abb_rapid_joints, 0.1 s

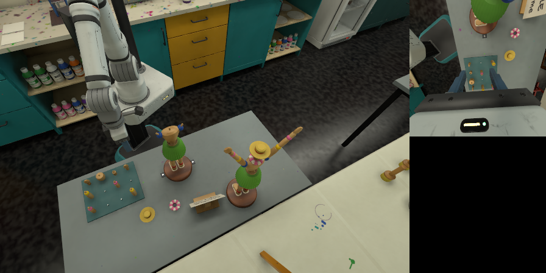R joints 42 7 126 1 47 74, 348 -251 1004, 1 1 -100, 89 -45 1, 55. Torso joints 487. Base. Camera 843 -414 1662, -35 46 -82, 79 61 1
MoveAbsJ [41.5,6.6,126.0,1.0,47.3,74.3], vmax, fine, tool0;
g_MoveTo 54.8;
Set_torso [486.6];
Set_base [0.0,0.0,0.0];

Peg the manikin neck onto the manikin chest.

MoveAbsJ [46.6,11.3,129.7,0.6,39.3,69.4], vmax, fine, tool0;
Set_base [-0.2,0.0,0.0];
